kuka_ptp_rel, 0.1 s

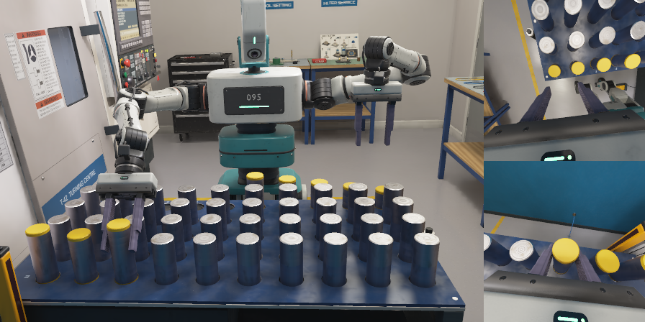R joints 100 26 -111 51 85 -42 32, 800 -267 91, 70 1 -71, 1 -100 0, 50. L joints 133 67 -108 106 -67 107 -140, 386 349 193, 0 0 -100, 0 -100 0, 70. Torso joints 384. Camera 1624 85 579, -94 -9 -34, -8 100 -4

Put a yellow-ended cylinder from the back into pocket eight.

R: PTP_REL {A1 1.24, A2 0.33, A3 0.57, A4 0.67, A5 0.03, A6 -1.37, A7 -0.13}
R: GRIP(35.8)
L: PTP_REL {A1 0.22, A2 0.37, A3 0.08, A4 0.36, A5 0.03, A6 0.14, A7 0.08}
